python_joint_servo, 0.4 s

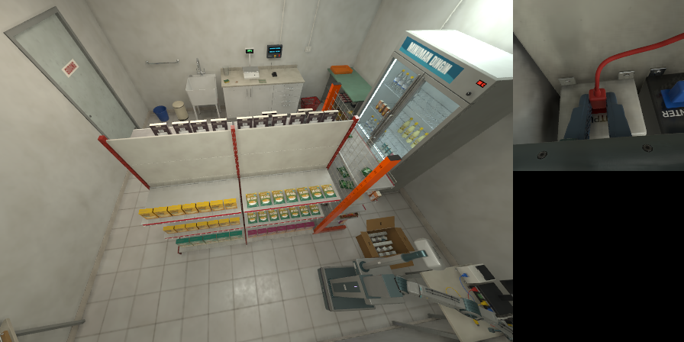R joints 24 64 -8 47 42 42 -55, 822 -297 43, 62 8 -78, -10 99 2, 17. Torso joints 466. Base. Camera -1114 8 1804, 4 57 -82, 100 -4 2
arm.servo_j([0.415, 1.118, -0.134, 0.824, 0.726, 0.731, -0.966])
arm.gripper.move(0.017)
torso.move(0.466)
base.move(0.000, 0.000, 0.000)

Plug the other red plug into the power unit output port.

arm.servo_j([0.416, 1.119, -0.133, 0.824, 0.726, 0.729, -0.967])
arm.gripper.move(0.000)
